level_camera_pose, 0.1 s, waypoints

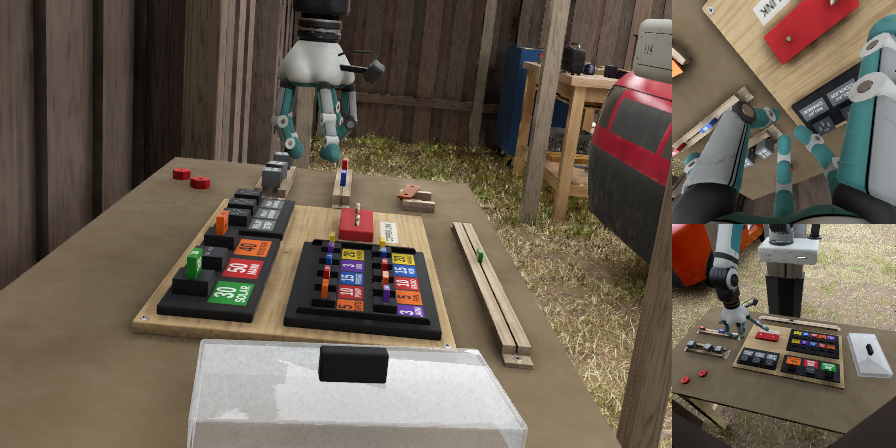R -20 194 1108, 0 100 0, -100 0 3, 26, tips 0 -21 147, 112 -36 130, 12 18 147, -12 17 146, -113 -36 129. Base. Camera 1153, 2 26 96, 100 -8 0
R495548527500600500400500503026t500500500i500500500m500500500r500500500l500500500 B500500500

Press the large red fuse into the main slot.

R496549535500600500400500504026i501500499m501501499r499501500l501500500
